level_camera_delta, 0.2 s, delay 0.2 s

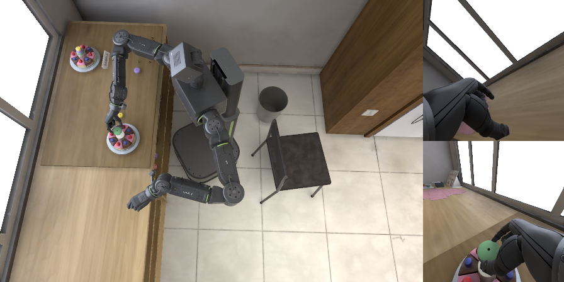R -465 1485 586, 27 81 -52, -88 0 -47, 25, tips 13 14 104, 12 64 105, 6 38 52, -9 35 47, -18 35 43. L -310 1389 188, -32 93 -20, 79 38 49, 36, tips 12 -5 105, 12 -72 105, 5 -36 62, -8 -33 55, -18 -33 50. Base. Camera 2434, 2 94 33, 100 -2 0

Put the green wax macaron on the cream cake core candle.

R500505500500500500485t501512498i502488498m500500500r500500500l500500500 L500500500t500500500i500500500m500499499l500500500 B500500500
